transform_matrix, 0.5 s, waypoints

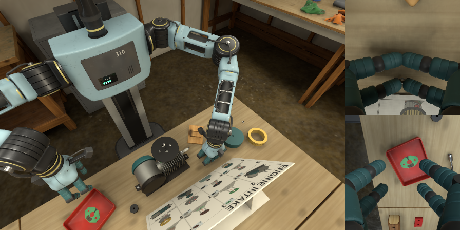R 411 -265 216, 0 0 -100, 100 0 0, 41, tips 18 -29 131, 19 29 131, -19 28 131, -19 -29 131. L 508 181 4, 0 0 -100, 0 100 0, 0, tips 19 6 109, 19 -7 109, -19 -8 109, -19 8 109. Base. Camera 706 -87 723, -54 28 -79, 54 84 -7
right matrix: 0.000 1.000 0.000 0.411 1.000 0.000 0.003 -0.265 0.003 0.000 -1.000 0.216; gripper: 0.041; thumb: 0.018 -0.029 0.131; index: 0.019 0.029 0.131; middle: -0.019 0.028 0.131; ring: -0.019 -0.029 0.131
left matrix: -1.000 -0.005 -0.004 0.508 -0.005 1.000 -0.004 0.181 0.004 -0.003 -1.000 0.004; gripper: 0.000; thumb: 0.019 0.006 0.109; index: 0.019 -0.007 0.109; middle: -0.019 -0.008 0.109; ring: -0.019 0.008 0.109
base: 0.000 0.000 0.000

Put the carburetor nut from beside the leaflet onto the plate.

right matrix: 0.001 1.000 0.006 0.411 1.000 -0.001 0.001 -0.266 0.001 0.006 -1.000 0.216; gripper: 0.042; middle: -0.019 0.029 0.131
left matrix: -1.000 -0.008 0.000 0.508 -0.008 1.000 -0.001 0.181 0.000 -0.001 -1.000 0.038; thumb: 0.019 0.004 0.108; index: 0.019 -0.004 0.108; middle: -0.019 -0.005 0.107; ring: -0.019 0.005 0.107
base: 0.001 0.000 0.001
